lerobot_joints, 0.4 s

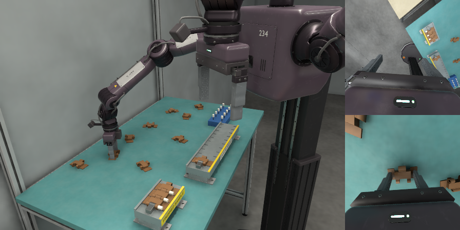R joints 73 33 -124 37 -49 22 -47, 562 -421 16, 0 0 -100, -43 -90 0, 58. L joints -20 140 38 108 -79 46 139, 438 265 482, 0 0 -100, 0 -100 0, 110. Torso joints 888. Base. Camera 716 699 684, -35 -85 -41, -92 39 -3
{"right_j1.pos": 72.8, "right_j2.pos": 32.9, "right_j3.pos": -123.8, "right_j4.pos": 37.2, "right_j5.pos": -49.4, "right_j6.pos": 22.5, "right_j7.pos": -47.4, "right_grip.pos": 53, "left_j1.pos": -20.3, "left_j2.pos": 140.3, "left_j3.pos": 38.4, "left_j4.pos": 108.1, "left_j5.pos": -79.1, "left_j6.pos": 45.7, "left_j7.pos": 139.0, "left_grip.pos": 100, "t1.pos": 887.9, "forward.pos": 0.0, "left.pos": 0.0, "turn_left.pos": 0.0}

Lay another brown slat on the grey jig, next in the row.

{"right_j1.pos": 72.8, "right_j2.pos": 32.9, "right_j3.pos": -123.8, "right_j4.pos": 37.3, "right_j5.pos": -49.4, "right_j6.pos": 22.4, "right_j7.pos": -47.4, "right_grip.pos": 27, "left_j1.pos": -20.3, "left_j2.pos": 140.3, "left_j3.pos": 38.4, "left_j4.pos": 108.1, "left_j5.pos": -79.1, "left_j6.pos": 45.7, "left_j7.pos": 139.0, "left_grip.pos": 100, "t1.pos": 887.9, "forward.pos": 0.2, "left.pos": 0.1, "turn_left.pos": 0.0}
